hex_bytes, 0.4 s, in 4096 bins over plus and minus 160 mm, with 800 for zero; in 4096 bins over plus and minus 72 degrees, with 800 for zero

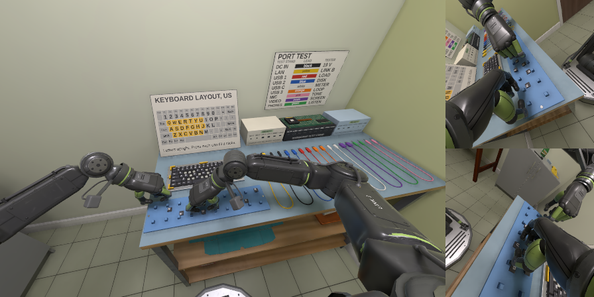R -65 496 259, 0 100 1, -98 0 -18, 11, tips 17 28 106, 18 66 108, 6 43 75, -10 41 66, -21 39 60. L -230 481 281, 0 100 -1, -98 0 -20, 11, tips 18 -29 106, 17 -66 108, 7 -43 74, -10 -40 66, -22 -39 59. Base. Camera 516, 0 64 77, 100 0 0

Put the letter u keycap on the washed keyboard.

7F880A86F800800800E06800800800800800800800800800800800800800800800800800800800800800E3F800800800800800800800800800800800800800800800800800800
